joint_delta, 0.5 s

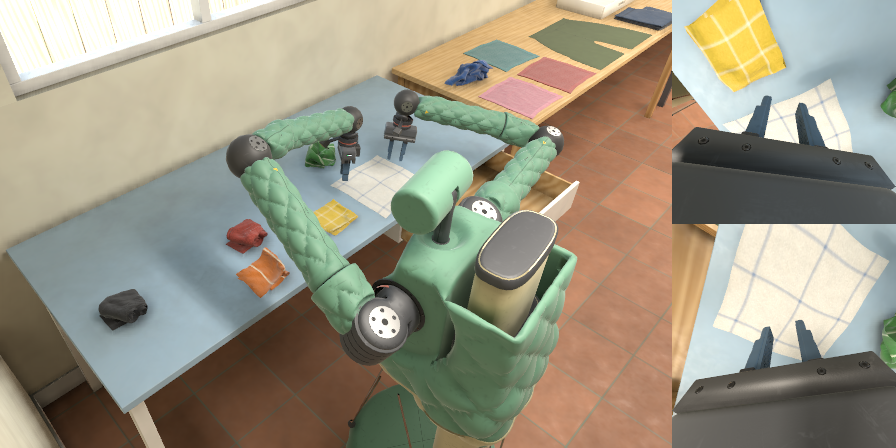R joints 112 93 -97 125 -75 96 -90, 519 -519 912, 3 17 -98, 83 55 12, 32. L joints 117 -7 -105 89 117 -81 -45, 602 -324 906, 1 13 -99, 72 -69 -9, 35. Torso joints 460. Base. Camera -353 895 2031, 48 -58 -66, -78 -63 -1

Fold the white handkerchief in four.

R492502503477448536669500 L521487490512529564709500 B500500500
